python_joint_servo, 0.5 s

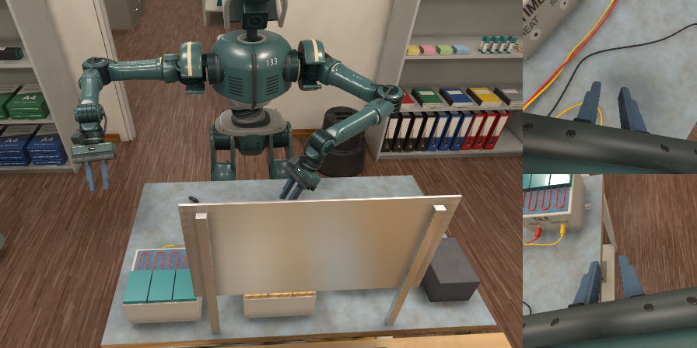R joints 63 91 -61 104 -93 51 5, 495 -472 185, 64 9 -76, 15 -99 1, 26. L joints 86 42 -95 102 -91 52 -8, 501 74 103, 21 -48 -85, -92 -40 0, 26. Torso joints 411. Base. Camera 1342 -88 913, -76 7 -64, 9 100 1
right.servo_j([1.093, 1.586, -1.071, 1.810, -1.627, 0.892, 0.090])
right.gripper.move(0.026)
left.servo_j([1.501, 0.738, -1.658, 1.782, -1.581, 0.900, -0.135])
left.gripper.move(0.026)
torso.move(0.411)
base.move(0.000, 0.000, 0.000)

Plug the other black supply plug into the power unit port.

right.servo_j([1.089, 1.586, -1.075, 1.810, -1.628, 0.884, 0.090])
left.servo_j([1.459, 0.420, -1.606, 1.601, -1.392, 0.979, -0.540])
torso.move(0.413)
